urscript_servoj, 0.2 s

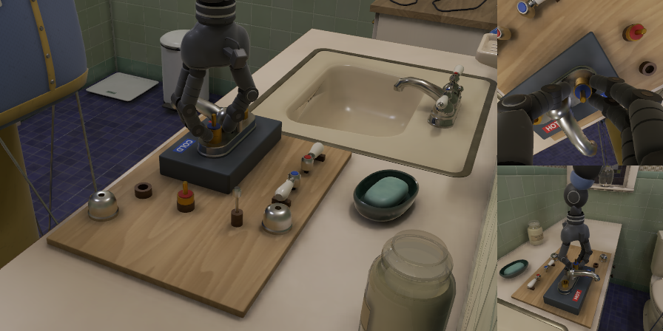R joints 126 15 -117 123 -57 21 -41, 578 39 102, 0 0 -100, -55 -83 0, 25, tips 0 -24 177, 15 23 177, -15 23 178. Torso joints 538. Camera 1051 -683 543, -42 74 -52, 86 51 3
servoj([2.2019, 0.2600, -2.0396, 2.1415, -1.0035, 0.3620, -0.7158])
rq_move(214)
set_thumb([0.000, -0.024, 0.177])
set_index([0.015, 0.023, 0.177])
set_middle([-0.015, 0.023, 0.178])
set_torso([0.538])

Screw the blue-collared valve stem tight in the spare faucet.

servoj([2.2014, 0.2600, -2.0396, 2.1421, -1.0033, 0.3610, -0.7152])
rq_move(217)
set_thumb([0.000, -0.022, 0.177])
set_index([0.015, 0.021, 0.178])
set_middle([-0.015, 0.021, 0.178])
